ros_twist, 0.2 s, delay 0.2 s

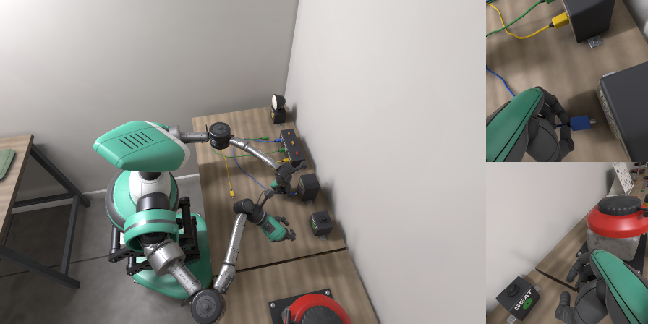R 569 -250 173, 69 19 -70, 26 -97 0, 7, tips 18 31 106, 18 63 108, 6 44 74, -10 40 66, -22 39 60. L 638 -41 26, 23 -47 -85, 18 -84 51, 0, tips 15 -39 105, 19 -54 108, 6 -45 63, -10 -42 56, -22 -42 51. Base. Camera 312 -620 1185, 11 57 -81, 98 -20 0

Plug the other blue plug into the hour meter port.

right_twist: {linear: {x: 0.000, y: 0.000, z: 0.000}, angular: {x: 0.00, y: 0.00, z: 0.00}}
right_gripper: {position: 0.007}
right_thumb: {thumb_x: 0.000, thumb_y: 0.000, thumb_z: 0.000}
right_index: {index_x: 0.000, index_y: 0.000, index_z: 0.000}
right_middle: {middle_x: 0.000, middle_y: 0.000, middle_z: 0.000}
right_ring: {ring_x: 0.000, ring_y: 0.000, ring_z: 0.000}
right_little: {little_x: 0.000, little_y: 0.000, little_z: 0.000}
left_twist: {linear: {x: 0.029, y: 0.002, z: 0.009}, angular: {x: 0.01, y: 0.05, z: 0.21}}
left_gripper: {position: 0.000}
left_thumb: {thumb_x: 0.000, thumb_y: 0.000, thumb_z: 0.000}
left_index: {index_x: 0.000, index_y: 0.000, index_z: 0.000}
left_middle: {middle_x: 0.000, middle_y: 0.000, middle_z: 0.000}
left_ring: {ring_x: 0.000, ring_y: 0.000, ring_z: 0.000}
left_little: {little_x: 0.000, little_y: 0.000, little_z: 0.000}
cmd_vel: {linear: {x: 0.000, y: 0.000}, angular: {z: 0.00}}
